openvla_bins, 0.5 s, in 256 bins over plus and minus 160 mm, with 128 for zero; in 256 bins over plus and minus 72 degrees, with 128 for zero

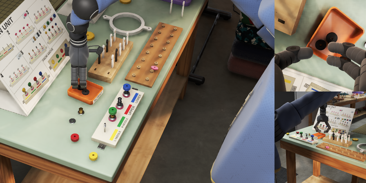R -214 -42 1718, -5 72 69, 4 69 -72, 27, tips 0 -26 159, 15 23 160, -15 24 160. Base. Camera 2071, 6 -72 -69

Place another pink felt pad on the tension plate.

156 83 99 128 117 118 46 128 128 128 128 128 128 128 128 128 128 128 128
